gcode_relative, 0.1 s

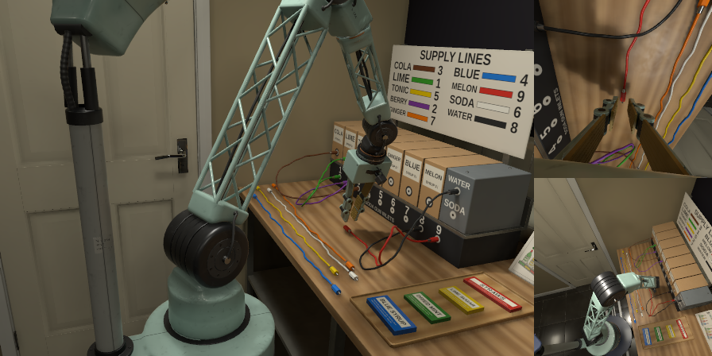R 371 -563 72, 33 0 -94, 0 100 0, 25. Base. Camera -791 156 638, 89 -32 -32, -33 -94 2

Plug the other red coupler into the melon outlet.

G91 G1 X0.2 Y0.1 Z-0.7
